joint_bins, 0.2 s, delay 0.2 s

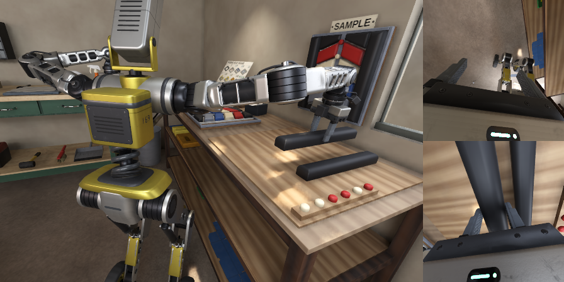R joints 64 126 -68 84 -69 90 17, 146 -655 118, 10 6 -99, -82 -57 -12, 50. L joints 147 75 -122 128 -65 100 -129, 302 296 158, 0 0 -100, 0 -100 0, 110. Torso joints 332. Base. Camera -599 -400 364, 90 18 -39, 21 -98 3

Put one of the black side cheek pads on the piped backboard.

121 119 141 149 128 124 160 92 128 128 128 128 128 128 128 255 128 128 128 128
